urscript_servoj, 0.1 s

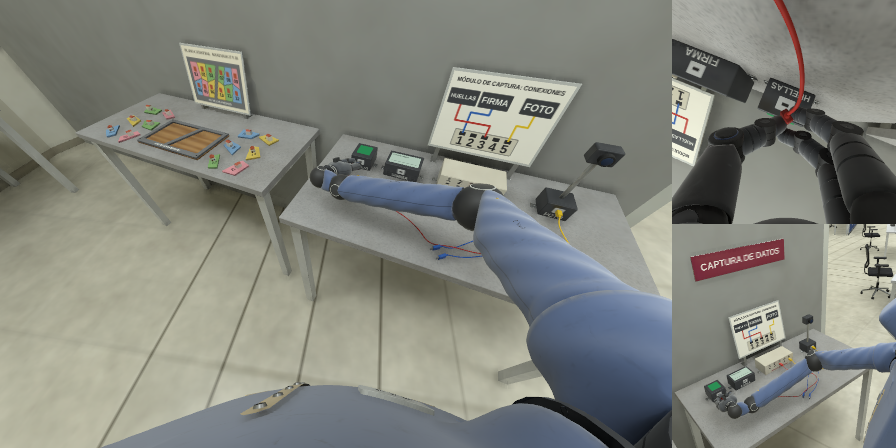R joints 65 14 -94 75 18 -89 -22, 1043 -30 77, 81 -47 -36, 37 87 -32, 0, tips 0 -8 175, 15 15 179, -15 1 174. Torso joints 789. Base. Camera 136 0 740, 64 3 -77, 5 -100 0
servoj([1.1380, 0.2502, -1.6426, 1.3141, 0.3087, -1.5547, -0.3767])
rq_move(255)
set_thumb([0.000, -0.008, 0.175])
set_index([0.015, 0.015, 0.179])
set_middle([-0.015, 0.001, 0.174])
set_torso([0.789])
set_base([0.000, 0.000, 0.0000])

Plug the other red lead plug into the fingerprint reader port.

servoj([1.1320, 0.2914, -1.6729, 1.3668, 0.3939, -1.4828, -0.2835])
set_thumb([0.000, 0.012, 0.165])
set_index([0.015, -0.006, 0.170])
set_middle([-0.015, -0.007, 0.170])
set_base([0.000, 0.000, -0.0003])
